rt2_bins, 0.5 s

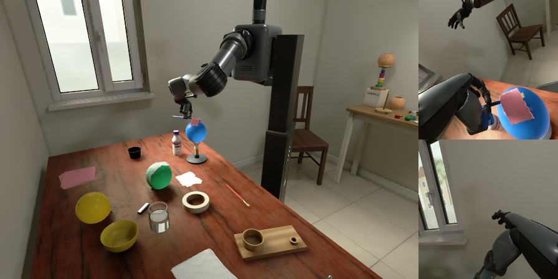R 533 -318 402, 67 48 -56, 72 -61 34, 96, tips 17 -36 107, 32 130 106, 6 131 107, -20 131 104. L 349 201 241, -2 0 -100, -37 93 1, 0, tips 17 -37 107, 24 -53 109, 6 -45 64, -14 -43 57. Base. Camera -357 1213 648, 45 -80 -40, -87 -49 -1

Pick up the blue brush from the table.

0 128 128 128 128 128 128 0 128 128 128 128 128 128 128 128 128 128 128 128 128 128 117 128 126 128 254 128 128 128 128 128 128 128 128 128 128 128 128 128 128 128
